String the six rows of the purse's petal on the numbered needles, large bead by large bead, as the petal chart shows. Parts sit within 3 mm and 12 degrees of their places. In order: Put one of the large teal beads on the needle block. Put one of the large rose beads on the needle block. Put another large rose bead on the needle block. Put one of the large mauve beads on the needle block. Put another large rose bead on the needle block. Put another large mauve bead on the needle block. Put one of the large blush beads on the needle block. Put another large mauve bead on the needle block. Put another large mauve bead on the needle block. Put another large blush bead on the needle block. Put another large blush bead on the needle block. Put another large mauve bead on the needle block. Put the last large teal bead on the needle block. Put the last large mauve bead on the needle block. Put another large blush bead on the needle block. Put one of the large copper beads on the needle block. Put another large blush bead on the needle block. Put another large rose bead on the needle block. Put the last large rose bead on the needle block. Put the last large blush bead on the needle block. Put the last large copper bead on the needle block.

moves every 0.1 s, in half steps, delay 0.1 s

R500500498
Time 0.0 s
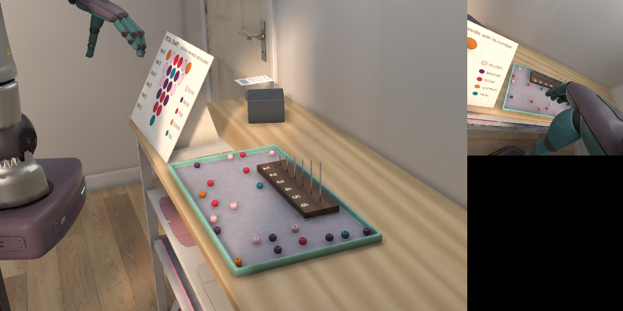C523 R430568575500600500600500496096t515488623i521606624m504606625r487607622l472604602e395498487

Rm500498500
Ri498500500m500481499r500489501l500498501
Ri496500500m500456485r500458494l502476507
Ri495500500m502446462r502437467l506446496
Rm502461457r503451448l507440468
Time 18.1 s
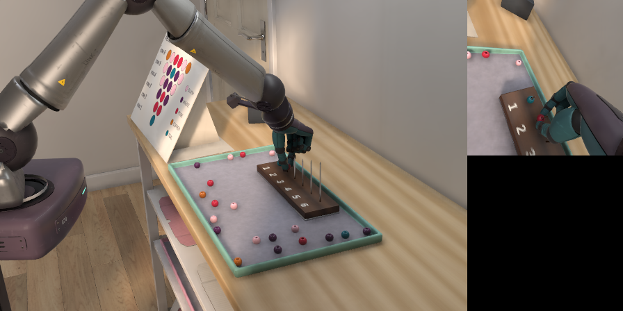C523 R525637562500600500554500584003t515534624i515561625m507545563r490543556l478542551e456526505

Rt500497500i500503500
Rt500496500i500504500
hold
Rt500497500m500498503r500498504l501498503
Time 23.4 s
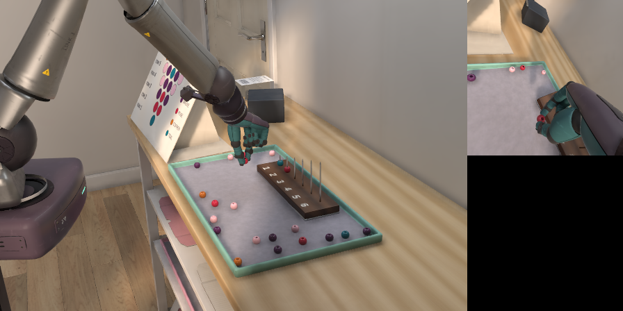C523 R503630561500600501555500583002t515534624i516559625m506544566r491541558l479540553e443513499

R618478501m500501498r499501499l500501499e535538545
R592490500
R564498500
R534502499500500498500i501492498m500500499r500501499l500501499
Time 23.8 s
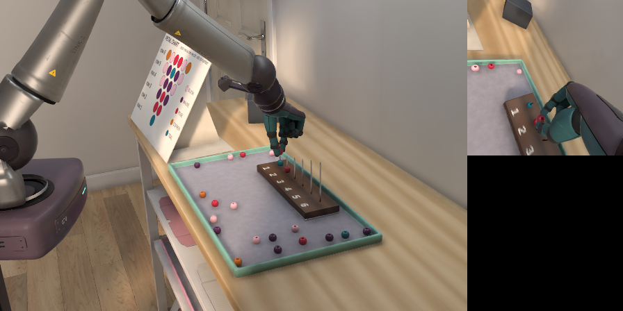C523 R522627562499600500555500583003t515534624i516559625m506545564r490541557l479541552e447519507

hold
hold
hold
hold
hold
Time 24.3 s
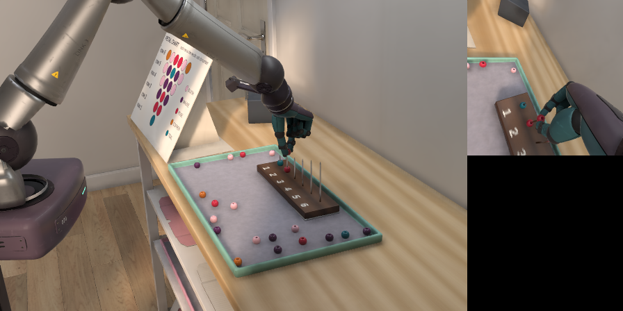C523 R525628563500600500555500583003t515534624i516560626m506545563r490542556l478541551e450521508

R496500498
R496504496
R496508496
R496512498
R496514498
R498512498
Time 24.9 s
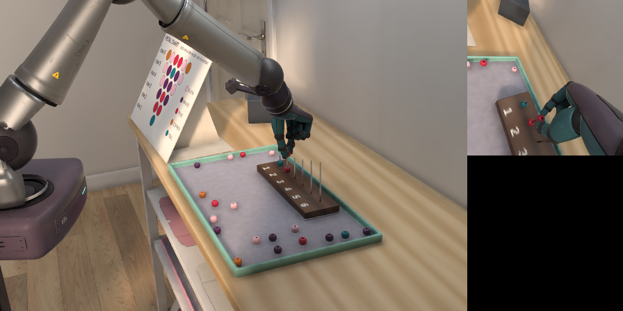C523 R524629562500600500555500583003t515534624i516560626m506545563r490542556l478541551e450521508

R498512498
R498512498
R498512498
R498512498
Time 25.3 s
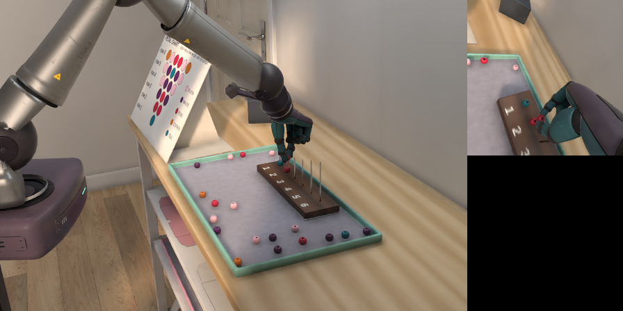C523 R524632562500600500555500584003t515534624i516560626m506545563r490542556l478541551e452523508

R498512498
R498512500t501505499i501495499
R498510500t500499500i500499500
R498506498t500498500i500502500
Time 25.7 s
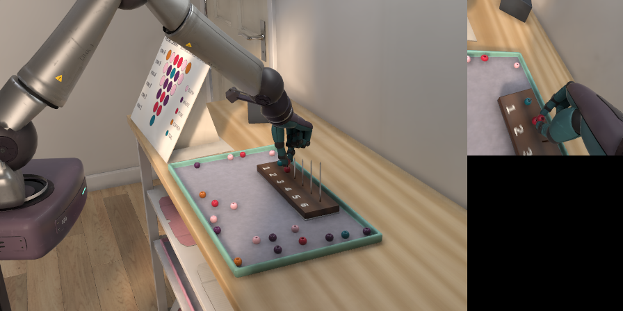C523 R524634562500600500555500583003t515534624i516560626m506545563r490542556l478541551e453524507

Rt500496500i499504500
Rt500495500i499506500m500500502r500499502l500499501
Rm500497504r500497503l500498505
Rm500499507r500499506l501498505
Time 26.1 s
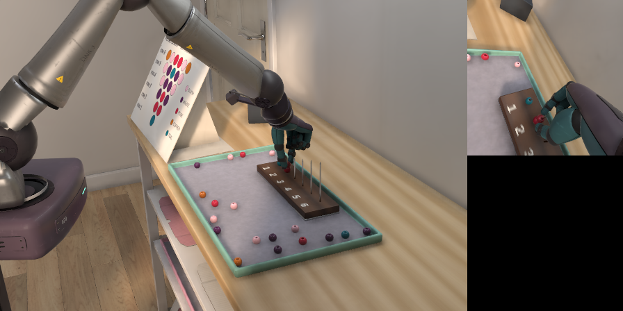C523 R524635562500600500555500584009t514530624i515564626m506545563r490542556l478541551e454524507

Ri500500499m500500504r500500504l501498504
R498496498m500500502r500499503l501500504
R498484498m500500502r500500502
R496470500t501500500r500500502l500500502
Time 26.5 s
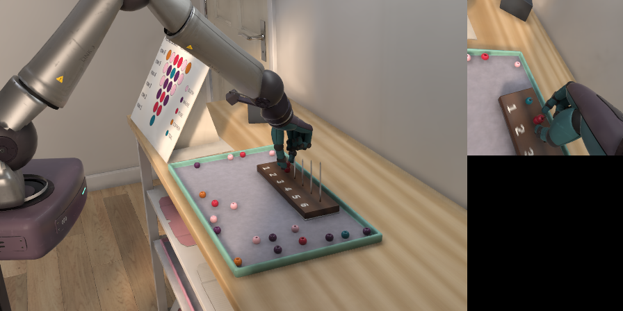C523 R524635562500600500555500583012t514528625i515566625m506543569r490540562l479539557e454524507

R484460506m500500502r500500502l500500501
R464458515m500500502r500500502l500500501
R435466528m500500502
R409476540500502500500m500500502
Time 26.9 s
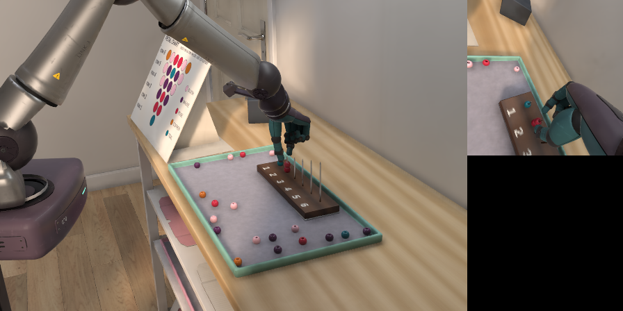C523 R522630563500600500555500583012t515527625i515566625m507543571r490540565l479539559e450521508

R391488549
R383498553500502500500m500501502r500500501
R381504553500502500500
R379510551
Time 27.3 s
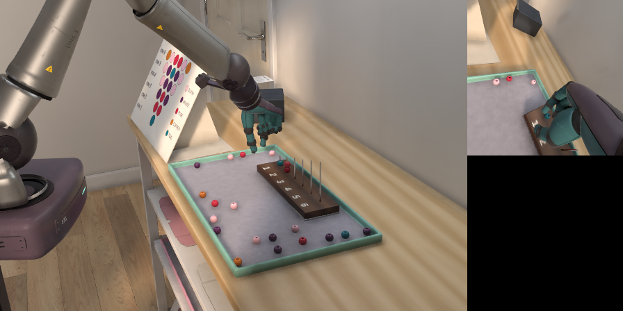C523 R506627571500600500556500583012t515527625i515566625m507543573r490540566l479539560e440514509

R379514553500504500500
R381518551
R387524551
R397530544500502500500
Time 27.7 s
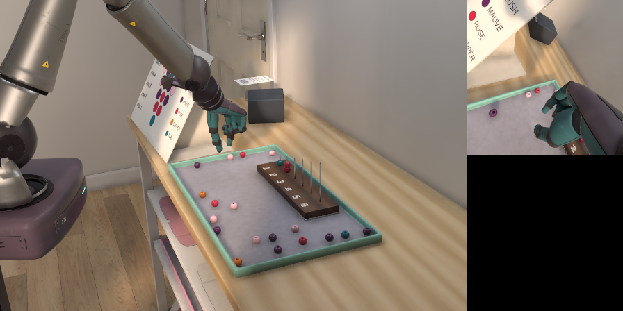C523 R485629580500600500558500582012t515527625i515566625m507544574r490540566l479539560e432511513

R421532534
R448528521
R472518509
hold
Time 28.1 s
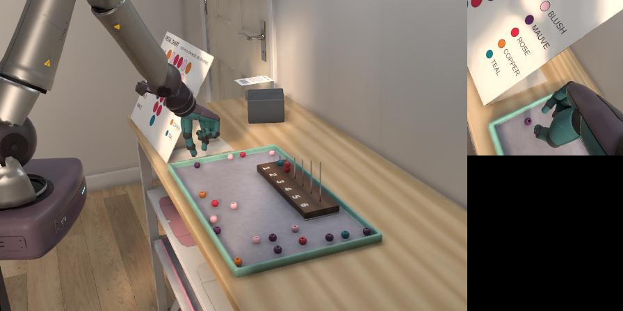C523 R471635586500600500558500581012t515527625i515566625m507544574r490540566l479539560e430512517

hold
hold
R500516500e530514497
R500532500500500502500
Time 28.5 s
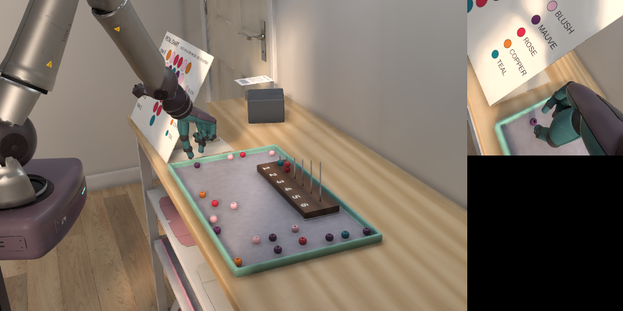C523 R469636587500600500558500581012t515527625i515566625m507544574r490540566l479539560e431512517

R500540498
R500536498
R498526498
R498516500
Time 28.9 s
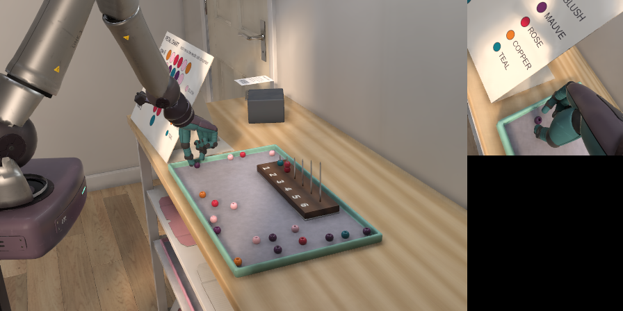C523 R469642587499600500558501581012t515527625i515566625m507544574r490540566l479539560e439516517

hold
hold
R498500498
Rt500506500i500496500
hold
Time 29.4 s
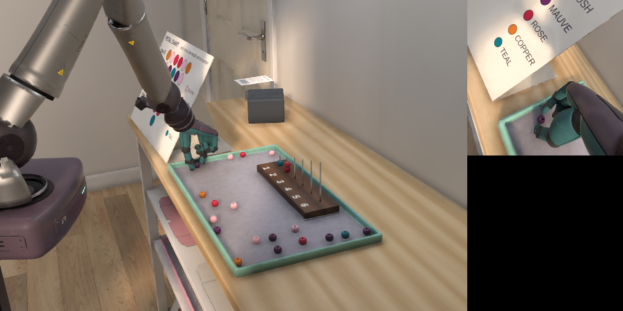C523 R469644587499600500558500581012t515527625i515566625m507544574r490540566l479539560e442518517

Ri501496500
Rt500506499i501496500
Rt500506499i500496500
Rt500504499i500496500
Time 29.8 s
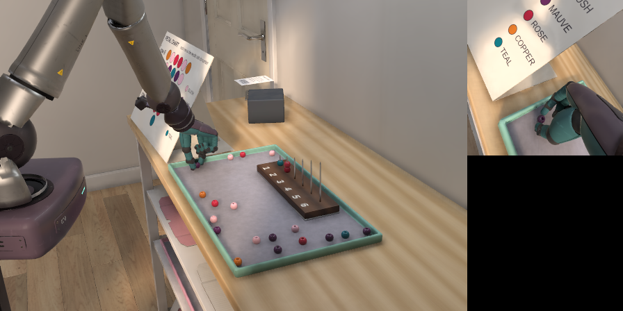C523 R469644587499600500558501581006t515532625i516562625m507544574r490540566l479539560e441518517

Rt500504499i500497499r500500499
Rt500508497i501493497m500500497r500500498l500500498
Rt501510497i502492497r500500497l501500497
Ri501491497m500500497r500500497
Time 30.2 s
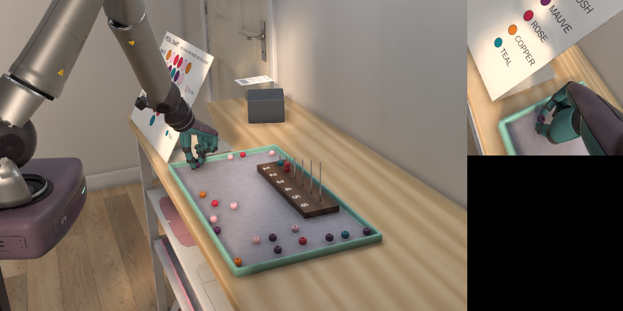C523 R469644587499600500558500581003t515533624i516560625m507544574r490540565l479539559e442518517

R500492496m500500497r500500497l501501497
R502480494m500500497r500500497
R520464486m500500497r500500497l500500498
R545450469m500500497r500500497l500500498
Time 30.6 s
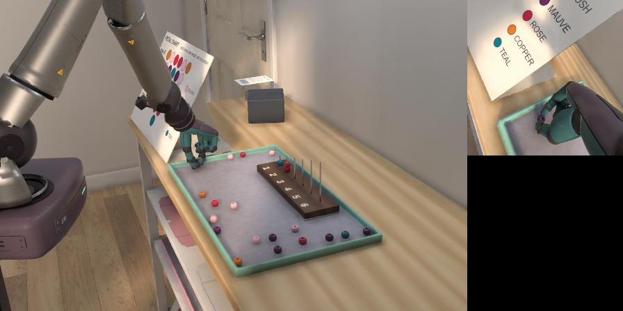C523 R470643586499600500558501581003t515534624i516560625m507544569r490540561l479540555e441517516

R573444454500498500500
R593446440m500500497r500501498l500501498
R603450436500496500500
R606454431t500509498m500500497r499501498l500501498
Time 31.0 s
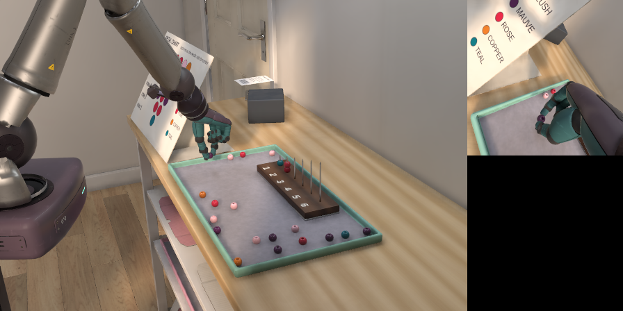C523 R480635580499600500558500582003t515534624i516560625m507544566r491540558l479540553e436513512

R608458429e515500470
R608462429500498500500e519506474
R610466429t500509497m500501499r500502499l500501499e527512477
R612470429500496498500e535518477
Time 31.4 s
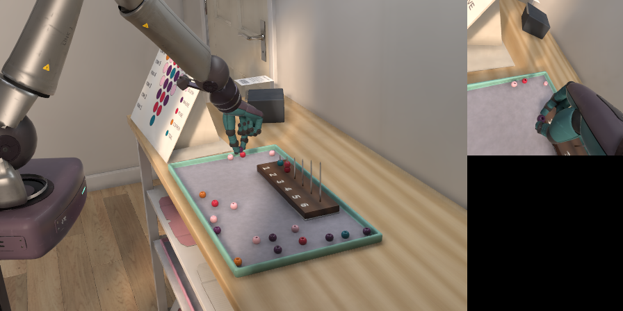C523 R499627569499600500557500582003t515534625i516560625m507544563r490541557l478541551e439512506

R610474429e542522479
R606482431e548528481
R591494440e546532483
R565508456e540530487
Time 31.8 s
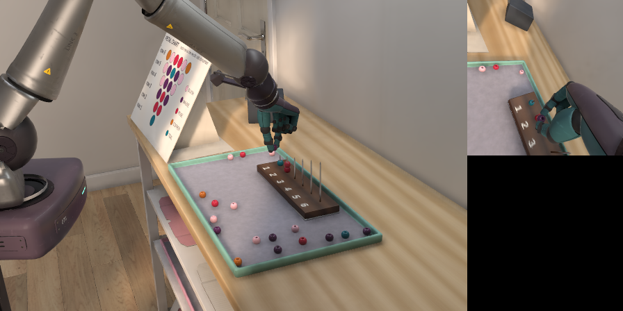C523 R519623558500600500555500584003t515534624i516560625m507545563r490542556l478542550e445516502

R537512475e528522491
R516508488e516512496
Re508506500
hold
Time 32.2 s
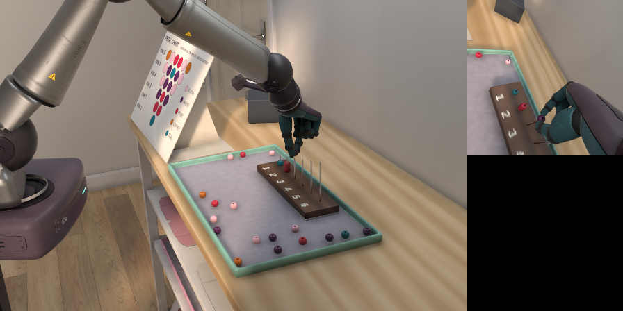C523 R528625553500600500555500584003t515534624i516560625m507545563r490542556l478542550e451520501

hold
R498498498
hold
R496498498
R494500496
R494504496
R496510498
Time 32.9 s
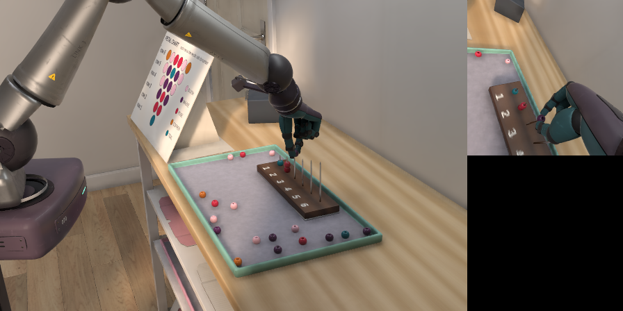C523 R528625553500600500555500583003t515534624i516560625m507545563r490542556l478542550e451520501

R498512498
R498512498
R498508498
hold
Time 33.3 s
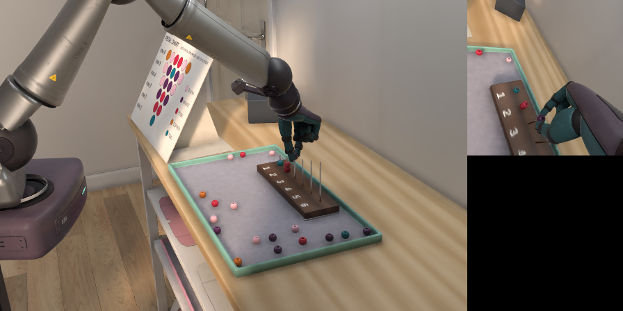C523 R528627553500600500555500583003t515534624i516560625m507545563r490542556l478542550e452520500

hold
hold
R498518498
R498538498
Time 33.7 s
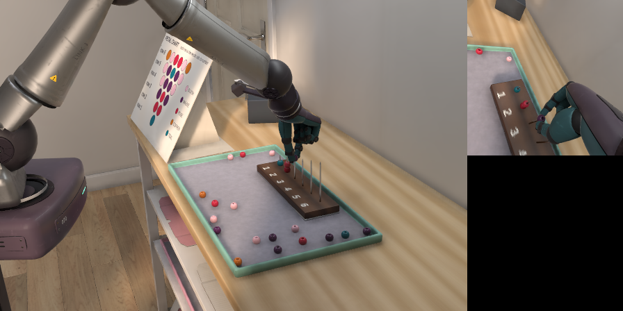C523 R528628553500600500555500583003t515534624i516560625m507545563r490542556l478542550e452521500

R498554498
R498554498t500507498i501493498
R498540498500498500500t500502499i500498499
R498524498t500499500i500501500
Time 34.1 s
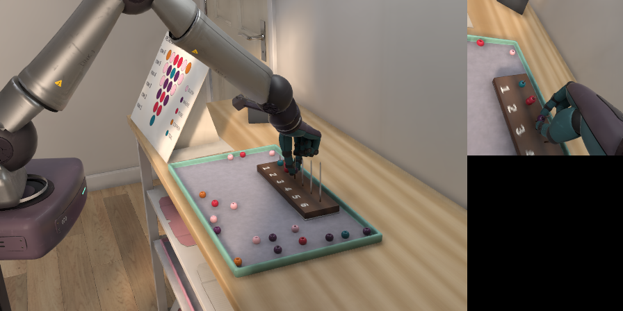C523 R528636553500600500555500583003t515534624i516560625m507545563r490542556l478542550e456525499

Rt500497500i500503500
R498498498t500496500i500504500
R498482498
R498466498t500497500m500499504r500500503l500498503
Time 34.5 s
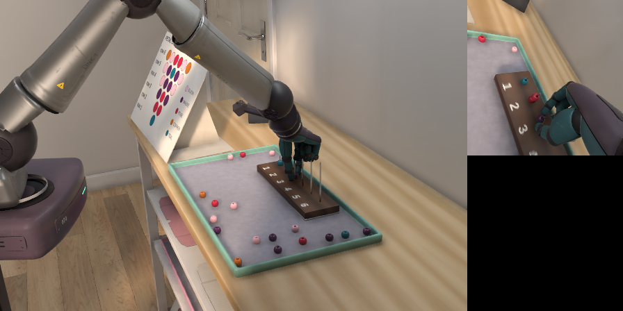C523 R528638553500600500554500584009t515530624i516564625m507545563r490542556l478542550e458526499

R496440498m500499506r500499503l500499503
R492420496m499500506r500498507l501498505
R470420487i499501500m499500503r500500504l501499503
R443434473m500500502r500500504l500500502e436446488
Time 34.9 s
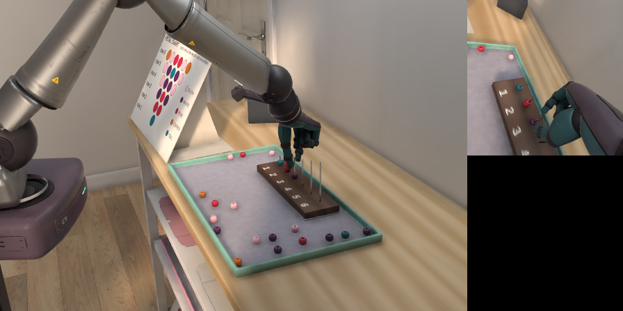C523 R527628553500600500554500584011t515528624i516565625m506544569r490541561l478540555e454522499

R415462462m500500502r500500502l500500502e433446474
R397486456m500500502r500500502e435450464
R387508455m500500502r500500502l500500502e443458453
R385520453m500500502l500500502e451468449
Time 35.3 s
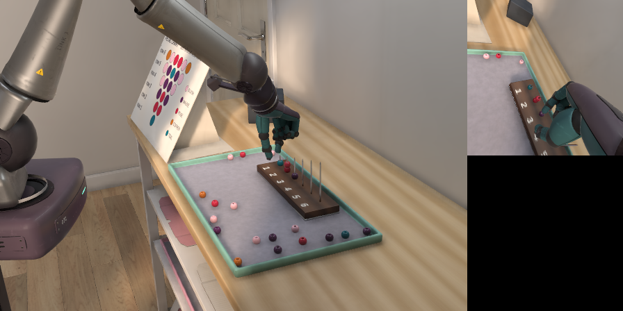C523 R513622546500600500555500584012t515528624i515566625m506544571r490541564l478540557e442513495

R385530453m500500502r500499501e461476445
R387538453m500500502r500499501e471484441
R393544457m500500502l501499501e486496430
R403550460e506512414
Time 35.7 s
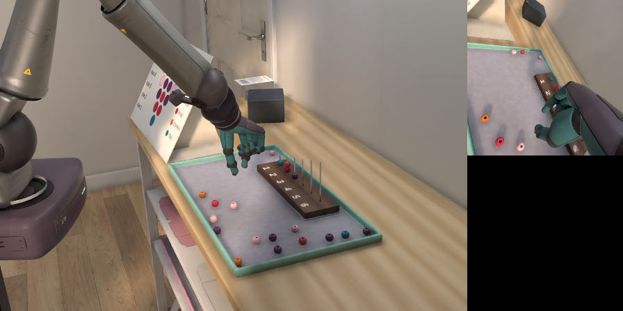C523 R494628538500600500554500584012t515528624i515566625m507544573r490540566l478540559e435508485

R427546470e522526407
R453536479
R476522491
hold
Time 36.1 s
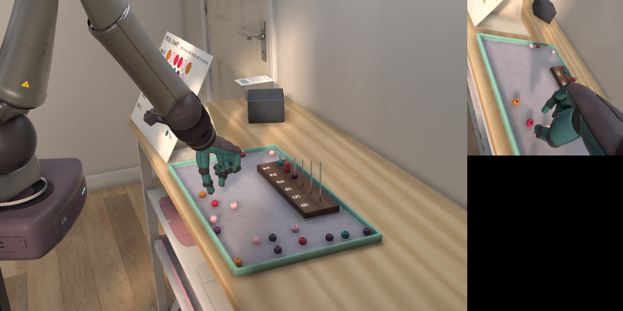C523 R483635533500600500555500584012t515528624i515566625m507544574r490540566l479539560e438511470

hold
hold
hold
R498518500
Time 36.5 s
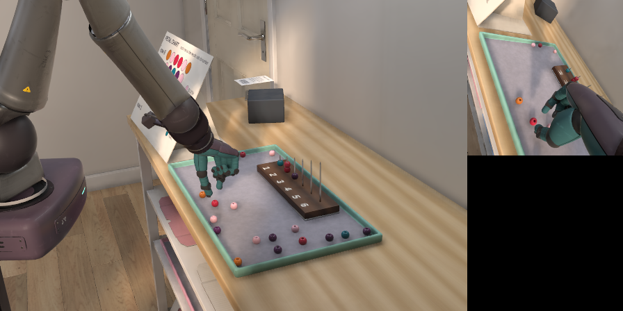C523 R482636533500600500554500584012t515528624i515566625m507544574r490540566l479539560e440513466

R498532500502500500500e556580403
R500538498e561594393
R502532498e546582419
R500522500
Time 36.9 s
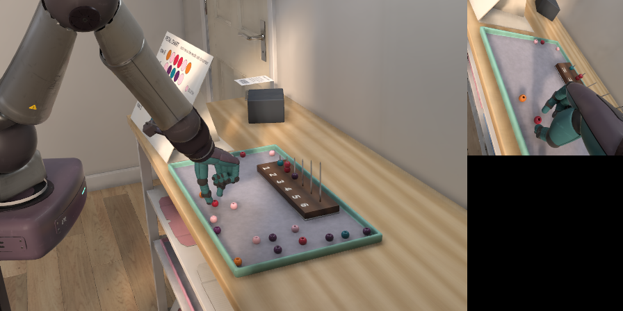C523 R482641533499600500554500584012t515528624i515566625m507544574r490540566l479539560e447523454

R498516500
R498508500
hold
hold
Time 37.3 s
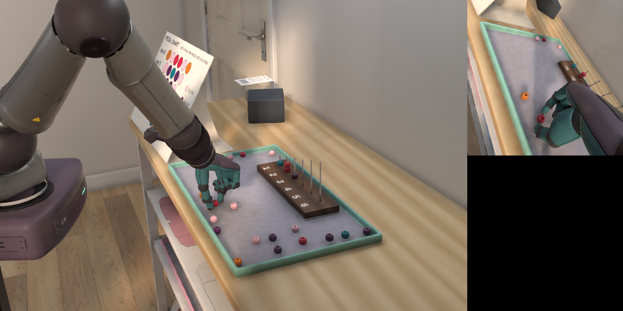C523 R483644533500600501554500584012t515528624i515566625m507544574r490540566l479539560e451530448

Rt500505500i500496500
hold
Ri500496500
Rt500504500i500496500
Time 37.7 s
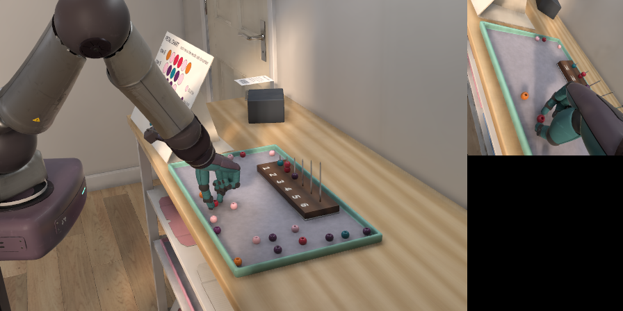C523 R483644533500600501554500584006t515532624i515563625m507544574r490540566l479539560e451531448

Rt500504500i500496500
Rt500501500i500499500
Rt501504499i501496499m500500499r500500499l500500499
Rt501508497i501492497m500500497r500500497l500500497
R498498500t501509497i501491497l501500497
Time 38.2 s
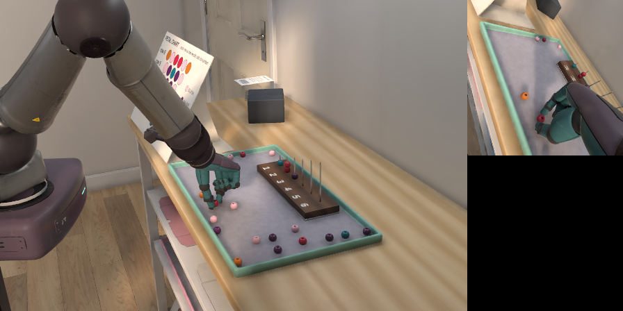C523 R483644533500600501554500584004t515533625i516561626m507544574r490540566l479539559e451530448

R502486500t501510497i502491497m500500497r500500497
R506472504t500507499i501494499m500500497r500500497l501501497
R520466508t500504499i500497499m500500497r500500497
R532466513i500496499m500500497r500501498l500501498e456398659
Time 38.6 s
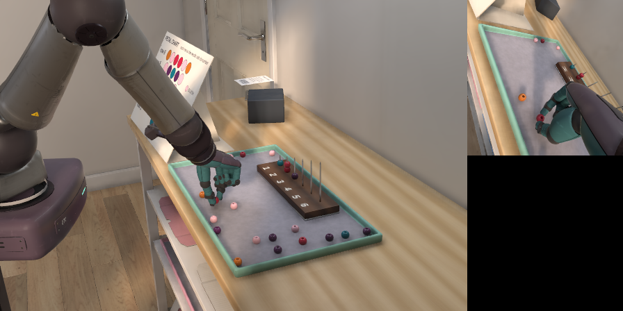C523 R483641534500600501554500584003t515534624i516561625m507544570r490540562l479539555e449527451

R544464519e454410671
R551458521
R563456525
R585454530
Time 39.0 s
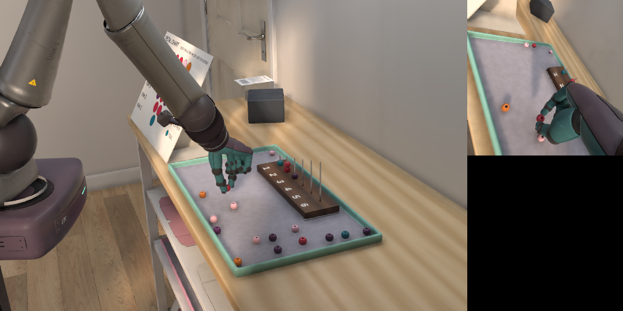C523 R491636537500600501554500584003t515534624i515561625m507544567r491541560l479540554e442512476

R607452539
R617452547
R621456547t501505499i501495499
R621462547t501506498i501494498r499501499
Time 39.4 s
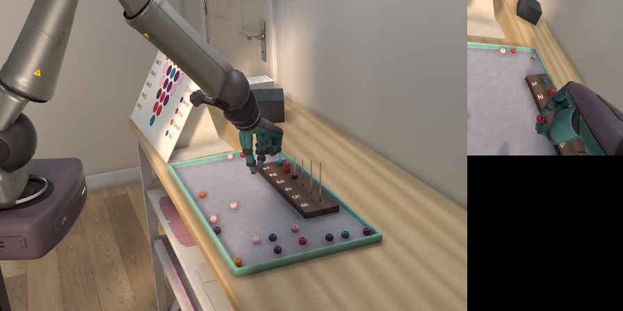C523 R509628545499600501554500584003t515534624i515561625m507544567r491541560l479540554e442512492

R607474541t501507498i501493498m500500499
R581488532t500508498i501492498m500500498r500501498l500501499
R550498519t500509498m500500497r500501498l500501498
Ri501492497r500501498
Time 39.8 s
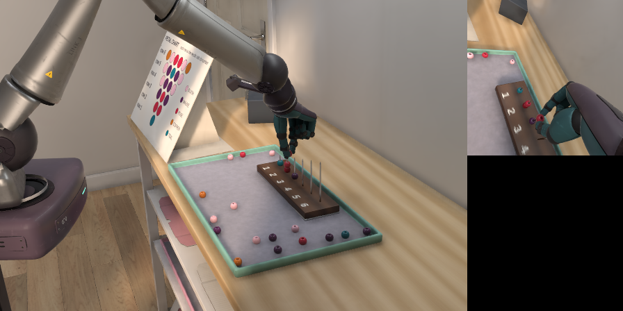C523 R526624552499600500554500584003t515534624i516560625m507544566r490542559l479541553e448518501

Rt501506498i501494498m500501498
Rt501504499i501497499m500500501
Rm500500502r500500501l500499501
Ri500497499m499499503r500499502l500499502
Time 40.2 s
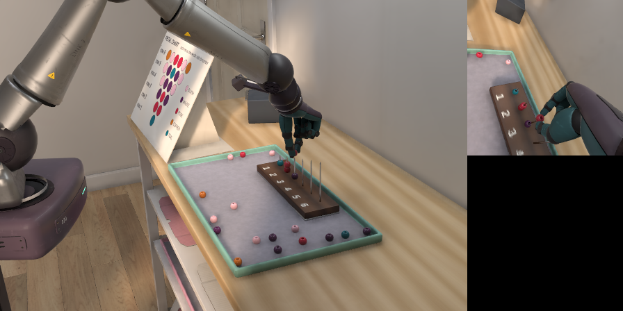C523 R528624553499600500554500584003t515534624i516560625m507544565r490542557l479541552e450520502

Ri500496499
R500500498
R500504496
R500508496
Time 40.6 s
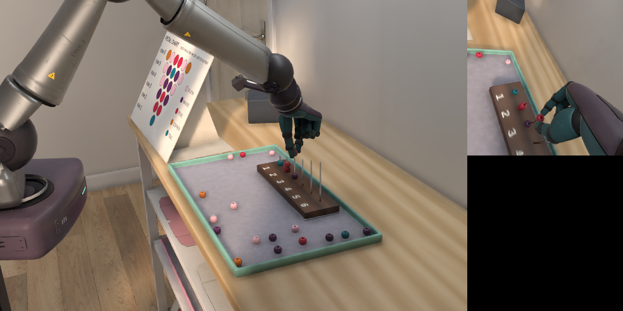C523 R528625553500600501554500584003t515534624i515561625m506543567r490541559l478540554e450520502

R500510496
R498512498e506506508
R498512498
R498512500
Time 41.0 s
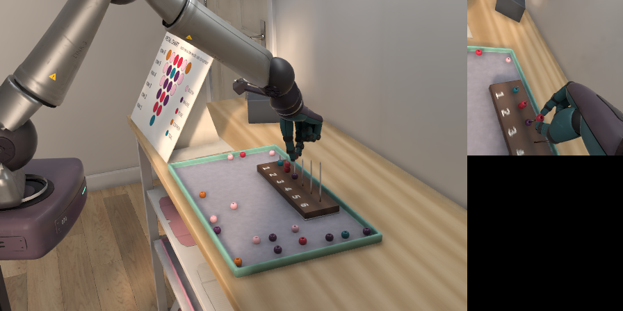C523 R528627552500600501554500584003t515534624i515561625m506543567r490541559l478540554e451521502

R498512498
R498512498
R498512498
R498512498
